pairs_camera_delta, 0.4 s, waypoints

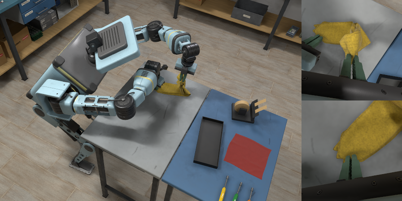R 33 -78 1704, 10 49 87, 80 48 -37, 3. L 180 -121 1593, -12 65 75, 93 33 -13, 6. Base. Camera 2061, 6 -66 -75

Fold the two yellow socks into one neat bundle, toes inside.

R: position x=-16 y=-8 z=+3 grip=+27 | L: position x=+0 y=+0 z=+0 grip=-2 | base forward=+0 left=+0 turn_left=+0.0
